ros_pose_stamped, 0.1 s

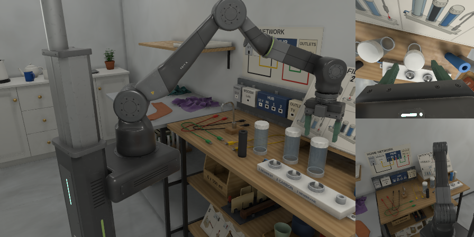R 475 -502 954, 0 0 -100, 0 -100 0, 80. Base. Camera -503 -806 1344, 66 68 -33, 71 -71 -3
pose: {position: {x: 0.4747, y: -0.5021, z: 0.9540}, orientation: {x: -1.000, y: -0.001, z: 0.002, w: 0.001}}
gripper: {position: 0.0796}
base: {forward: 0.0000, left: 0.0000, turn_left: 0.000}

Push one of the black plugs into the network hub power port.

pose: {position: {x: 0.4753, y: -0.5021, z: 0.9709}, orientation: {x: -1.000, y: -0.001, z: 0.002, w: 0.002}}
base: {forward: 0.0001, left: -0.0001, turn_left: 0.000}
